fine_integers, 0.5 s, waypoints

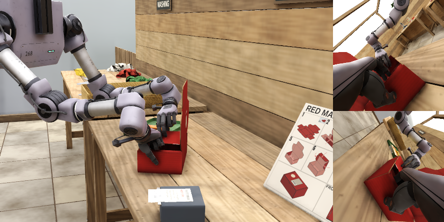R 598 -37 46, 35 26 -90, -43 90 9, 3, tips 13 38 122, 21 57 123, 5 55 122, -12 43 56, -28 40 51. L 534 182 70, 28 -38 -88, -10 90 -42, 43, tips 15 -23 123, 24 -82 126, 5 -80 125, -11 -40 63, -27 -38 57. Base. Camera 1167 -1184 523, -41 88 -23, 91 42 1
59768,-3672,4565,-5790,26568,2528,308,1326,3790,12219,2132,5655,12349,500,5542,12212,-1177,4285,5591,-2772,4005,5086,53353,18236,7007,-2342,28114,-5980,4264,1531,-2321,12334,2369,-8220,12558,500,-7951,12513,-1137,-4010,6292,-2717,-3799,5690,0,0,0

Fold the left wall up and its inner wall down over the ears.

59740,-3691,4535,-5802,26572,2549,24,1994,6989,10518,2028,4110,11636,500,4145,11414,-1174,4265,5669,-2771,4008,5081,53962,18850,5399,-1777,26660,-4557,3339,1535,-2863,12334,2363,-7654,12556,500,-7614,12437,-1148,-4007,6303,-2713,-3794,5643,-9,3,-1
